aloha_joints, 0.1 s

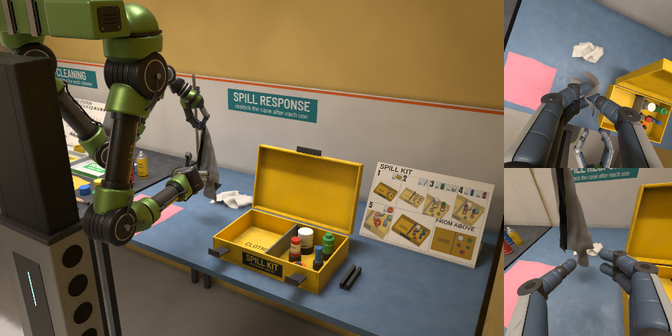R joints -5 -30 123 68 -54 28, 458 -83 1101, 91 23 -34, 25 -97 1, 33, tips 0 -26 145, 12 25 147, -12 24 146. L joints -20 23 117 25 -95 130, 587 2 1247, 38 0 -93, 24 -97 10, 0, tips 0 5 145, 12 -3 147, -12 -1 147. Torso joints 798. Base. Camera -700 -1067 1736, 78 50 -38, 54 -84 -1
[-0.356, 0.402, 2.043, 0.444, -1.661, 2.272, 0.00, 0.000, 0.005, 0.145, 0.012, -0.003, 0.147, -0.012, -0.001, 0.147, -0.091, -0.517, 2.144, 1.195, -0.936, 0.493, 0.26, 0.000, -0.026, 0.145, 0.012, 0.025, 0.147, -0.012, 0.024, 0.146, 0.798, 0.000, 0.000, 0.000]

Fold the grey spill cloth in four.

[-0.356, 0.402, 2.043, 0.444, -1.661, 2.273, 0.00, 0.000, -0.015, 0.134, 0.012, 0.015, 0.138, -0.012, 0.016, 0.138, -0.091, -0.517, 2.144, 1.195, -0.936, 0.493, 0.26, 0.000, -0.026, 0.145, 0.012, 0.025, 0.146, -0.012, 0.025, 0.146, 0.798, 0.000, 0.000, 0.000]
